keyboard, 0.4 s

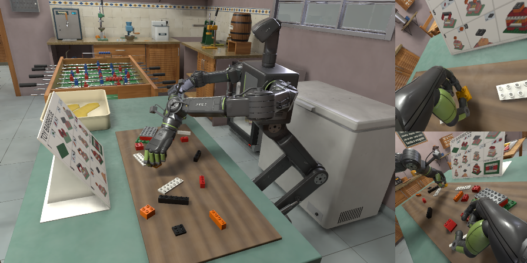R -66 509 1217, 57 50 -65, -75 -1 -66, 13, tips 18 27 107, 17 67 108, 7 44 74, -10 41 66, -22 39 59. L -130 533 857, 0 100 1, 56 -1 83, 8, tips 18 -30 107, 18 -61 108, 6 -44 67, -10 -42 59, -21 -40 53. Base. Camera 581, 2 42 91, 100 -4 0

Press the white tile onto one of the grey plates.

R> d7 f11 s5 i14 q14 j17 L> x8
